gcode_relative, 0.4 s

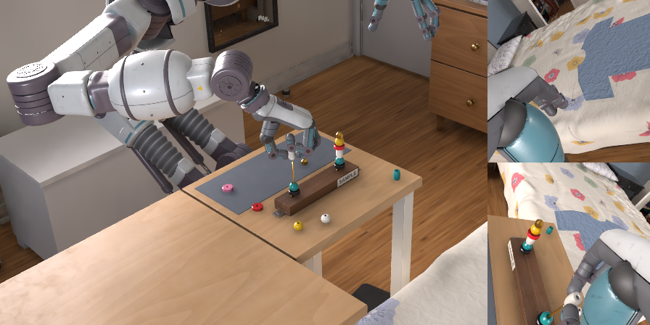R 657 -488 123, 0 0 -100, 87 49 0, 3, tips 24 40 133, 27 73 135, 9 54 84. L 744 -51 269, 0 0 -100, -100 0 0, 119, tips 22 14 152, 30 -130 154, 6 -130 154. Camera 1356 -1842 1058, -44 73 -52, 87 48 -7

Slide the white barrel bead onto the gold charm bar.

T1 G91 G1 X0.8 Y0.6 Z-6.7 A0.0 B0.0 C0.0 S0.0
T2 G91 G1 X0.0 Y0.1 Z0.0
